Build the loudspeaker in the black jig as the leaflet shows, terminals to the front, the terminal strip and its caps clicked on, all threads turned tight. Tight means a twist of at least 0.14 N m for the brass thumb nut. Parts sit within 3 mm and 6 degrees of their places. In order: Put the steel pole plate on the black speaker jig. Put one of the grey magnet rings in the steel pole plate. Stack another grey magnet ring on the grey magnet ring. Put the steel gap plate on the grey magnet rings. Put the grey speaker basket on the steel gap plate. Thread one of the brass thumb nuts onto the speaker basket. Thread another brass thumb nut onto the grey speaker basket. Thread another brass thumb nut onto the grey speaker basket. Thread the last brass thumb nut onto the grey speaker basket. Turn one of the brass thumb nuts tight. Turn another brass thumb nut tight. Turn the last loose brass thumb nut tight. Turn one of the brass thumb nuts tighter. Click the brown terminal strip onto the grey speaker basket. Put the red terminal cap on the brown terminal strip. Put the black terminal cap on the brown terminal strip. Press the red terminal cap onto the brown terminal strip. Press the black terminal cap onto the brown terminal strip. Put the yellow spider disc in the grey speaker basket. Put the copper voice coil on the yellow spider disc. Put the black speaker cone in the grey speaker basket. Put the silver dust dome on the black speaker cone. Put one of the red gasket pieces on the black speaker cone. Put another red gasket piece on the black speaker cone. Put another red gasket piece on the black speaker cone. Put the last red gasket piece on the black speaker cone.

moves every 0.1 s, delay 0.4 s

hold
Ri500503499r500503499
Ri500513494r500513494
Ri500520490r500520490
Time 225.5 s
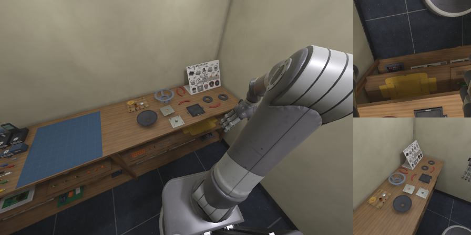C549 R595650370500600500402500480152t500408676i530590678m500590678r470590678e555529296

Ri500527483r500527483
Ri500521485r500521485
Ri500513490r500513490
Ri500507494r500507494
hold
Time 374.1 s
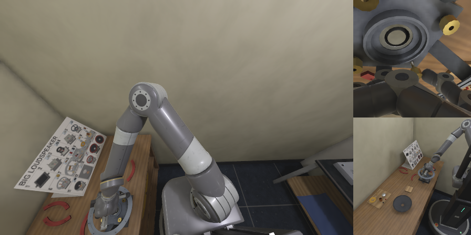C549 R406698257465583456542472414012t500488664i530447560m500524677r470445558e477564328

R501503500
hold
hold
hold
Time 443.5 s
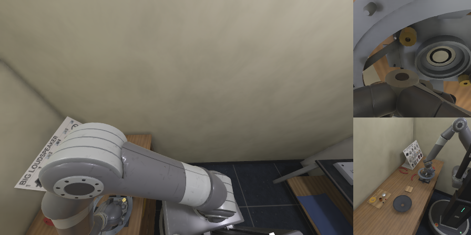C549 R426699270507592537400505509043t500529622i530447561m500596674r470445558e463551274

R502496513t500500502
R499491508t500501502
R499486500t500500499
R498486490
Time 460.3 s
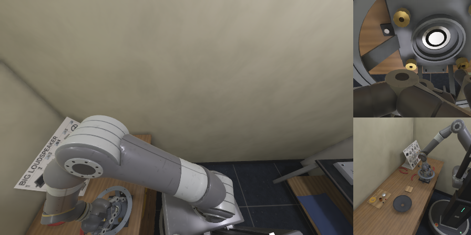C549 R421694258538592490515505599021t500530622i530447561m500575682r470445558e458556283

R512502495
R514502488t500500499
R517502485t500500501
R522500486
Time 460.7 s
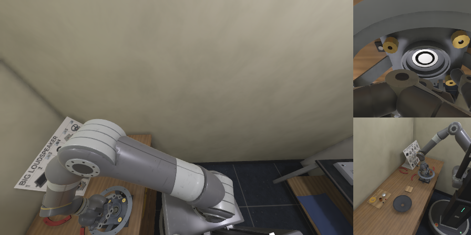C549 R418697260538592490514505599017t500530624i530447561m500570682r470445558e456560284

R522496490t500500499
R514488494
R495486501t500499500
R477493511t500500502e495507509
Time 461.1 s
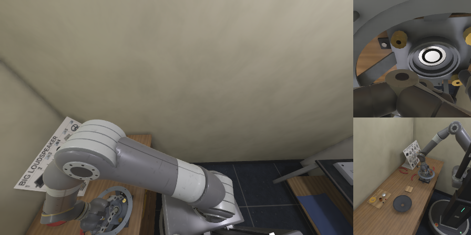C549 R422698257537593492510505599036t500530623i530447561m500589677r470445558e458558282

R474502516t500500502
R482509509t500500499
R497512502
R507507498t500500499
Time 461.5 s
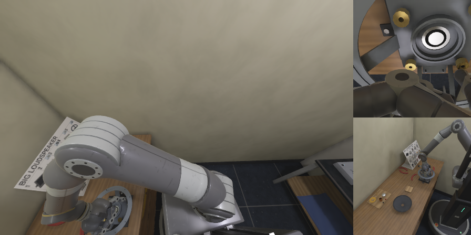C549 R419694259538592490515505599020t500529623i530447561m500573682r470445558e458557283

R512502495t500501502
R514502488t500501501
R517502484t500500499
R521500486t500499498
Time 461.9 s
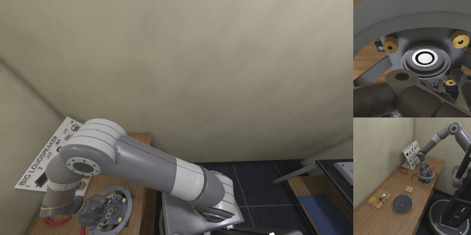C549 R418698260538592490514505599018t500529622i530447561m500571682r470445558e456560285

R522495490t500499500
R513487494t500500502
R495486501t500501502
R478494512t500500499
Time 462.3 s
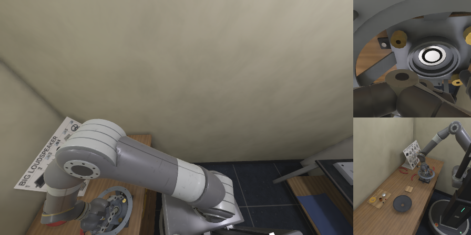C549 R422698257537592492511505599036t500530622i530447561m500590677r470445558e458558282

R474500517
R478500511t500500499
Rt500500502
R501499499t500500502
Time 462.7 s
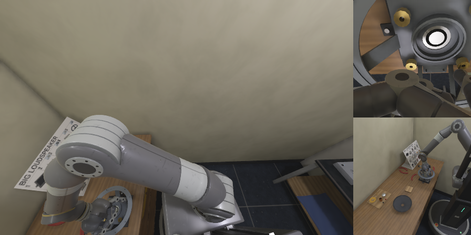C549 R420694259538592489516505599019t500530623i530447561m500573682r470445558e458557283

Rt500500499
R499502500
R499507500t500500499
R500511501t500500502
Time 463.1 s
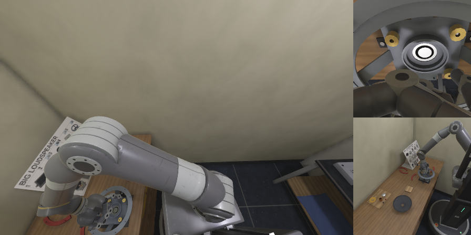C549 R417694260538592489515505599017t500530624i530447561m500570682r470445558e457559284

R504509500t500500502
R509504497t500500499
R513502490
R515502485t500500499
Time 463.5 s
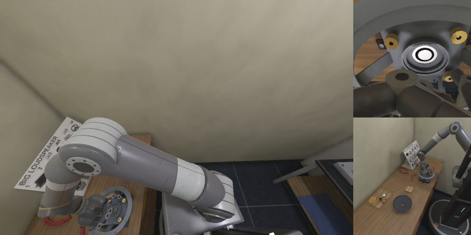C549 R417697260538592490514505599017t500529622i530447561m500570682r470445558e455560284

R518501485t500500502
R520498487t500500502
R514490491t500500499
R501484497
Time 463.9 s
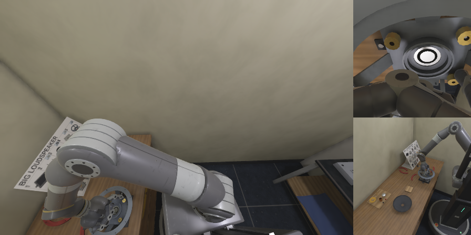C549 R420698258537592491512505599029t500530622i530447561m500583679r470445558e457559283

R483489508t500500499
R474499517t500500502
R479508514t500500502
R493513504t500500499
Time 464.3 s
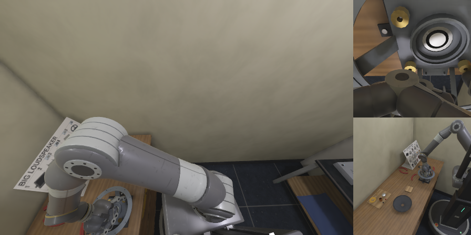C549 R424694256538592490514505599020t500530622i530447561m500574681r470445558e459555282

R504509498t500500498
R510503497t500500499
R513502492t500500502
R515502485t500500502
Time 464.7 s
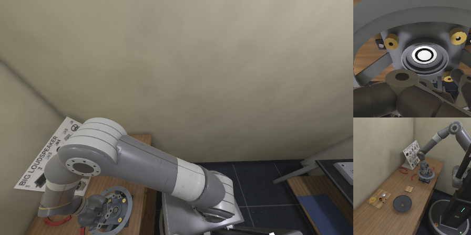C549 R417697260538592489515505599017t500530623i530447561m500570682r470445558e456560284

R519501484t500500499e503496499
R523498488t500499499
R520491493t500500499
R505485497t500500502
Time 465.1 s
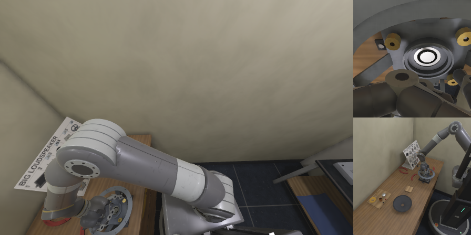C549 R420698257536593491511505599029t500530623i530447561m500582679r470445558e457559282

R484490507t500501501
R473499517t500500499
R479508514
R493513504t500499500
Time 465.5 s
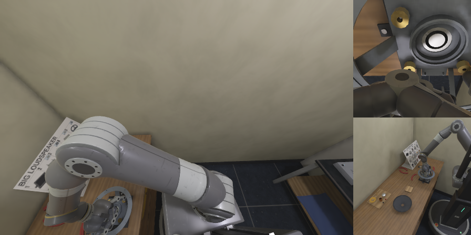C549 R424695256537592490513505599023t500529622i530447561m500576681r470445558e459556283

R504509498t500500502
R510503497t500501502
R513502492t500500499
R515502485
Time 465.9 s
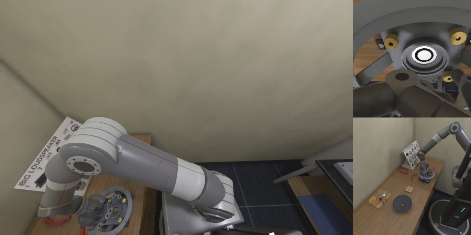C549 R417697260538592489515505599017t500530622i530447561m500570682r470445558e456561285

R519501484t500500499
R522498487t500500502
R517491492t500501502
R503485497t500500499
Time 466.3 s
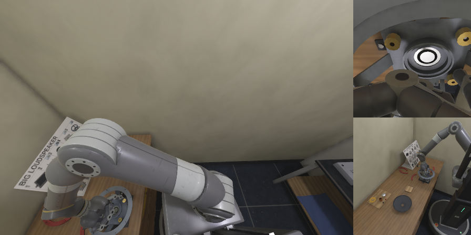C549 R420698258537593491512505599027t500530622i530447561m500581680r470445558e457559283

R484490508
R474499517t500500499
R474507515t500500502
R490514505t500500502
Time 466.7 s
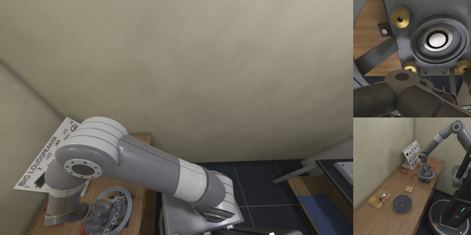C549 R425695256537592490514505599022t500530623i530447561m500576681r470445558e459556283

R504510499t500499499
R511503496t500499498
R513502490t500500499
R515502485t500501502
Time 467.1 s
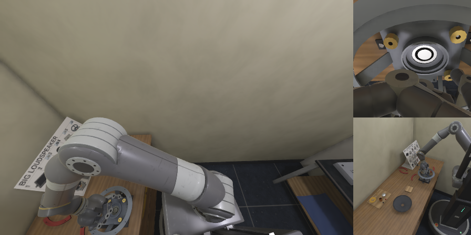C549 R418697260538592489515505599016t500530623i530447561m500570682r470445558e456561284

R519501485t500501502
R523498488t500500499
R519491492t500499498
R504485497t500499500
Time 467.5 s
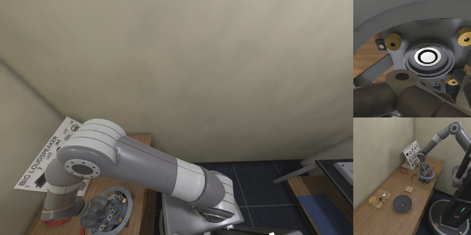C549 R420698258537593491511505599027t500529622i530447561m500580680r470445558e457559282

R484490508t500500502
R474499517t500501502
R480508513t500500499
R493513504
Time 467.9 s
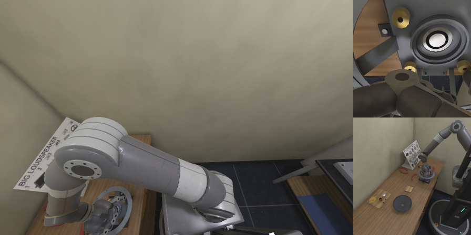C549 R424695256537592490513505599023t500529622i530447561m500576681r470445558e459555282

R504509499t500500499
R510503497t500501501e502498502
R513502491t500501501e503497500
R515503485t500500499
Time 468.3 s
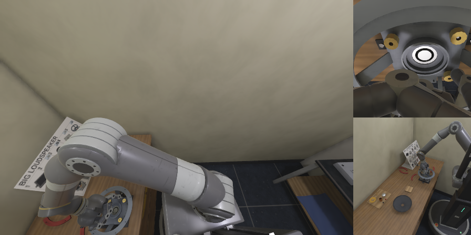C549 R417697260538592489514505599017t500530623i530447561m500570682r470445558e456560284

R519501484t500499499
R521498487t500499500
R516491492t500500502
R503485497t500501501
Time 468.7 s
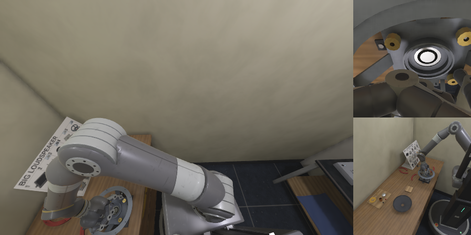C549 R420698258537593491512505599027t500531623i530447561m500581679r470445558e457559283

R484489508t500500499
R474498517
R481501514t500499500
Rt500500502
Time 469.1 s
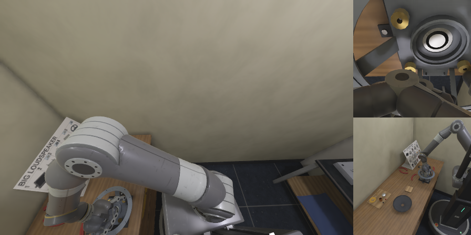C549 R424694256538592490514505599020t500530624i530447561m500574681r470445558e459556283

R500499499t500501501
Rt500500499
R500501501
R503505504t500500499
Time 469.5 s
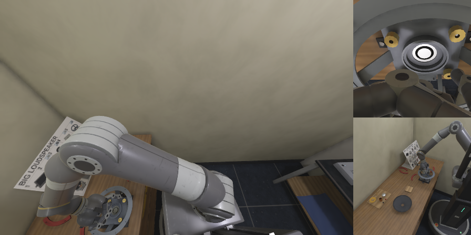C549 R418694260538592489515505599017t500529623i530447561m500570682r470445558e457559285

R505509507t500500502
R504509506t500501502
R502507500t500500499
R504504490t500499498
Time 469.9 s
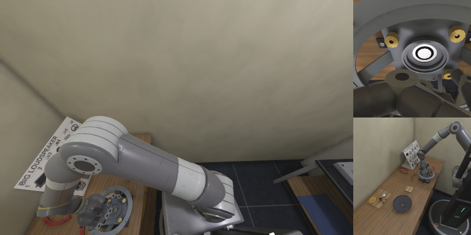C549 R418695261538592490514505599017t500530622i530447561m500570682r470445558e457559285

R506502482t500500499
R508502480t500500502
R510503480t500501502m500491502
R512503483t500500499
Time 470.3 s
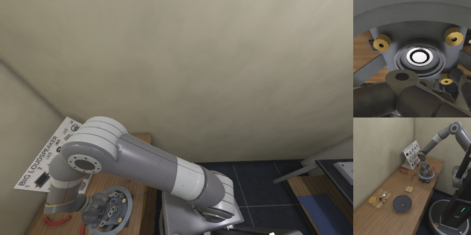C549 R419698260538592490514505599022t500530622i530447561m500575681r470445558e456560285

R514502487t500499498
R512501490t500499500
Rt500500502
R507500491t500501501
